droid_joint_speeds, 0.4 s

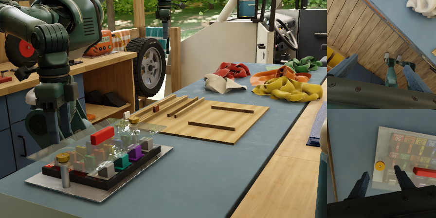R joints 51 105 -70 59 -73 80 140, 201 -759 138, 0 0 -100, 9 100 0, 60. L joints -30 125 31 109 118 -77 34, 411 325 233, 0 0 -100, 0 -100 0, 110. Torso joints 432. Base. Camera 467 -1590 435, -4 96 -29, 100 3 -3

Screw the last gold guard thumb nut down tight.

[0.06, 0.53, 0.12, 0.87, 0.05, 0.11, 0.43, 0.45, 0.00, 0.00, 0.00, 0.00, 0.00, 0.00, 0.00, 0.00, 0.001, 0.000, 0.000, 0.000]
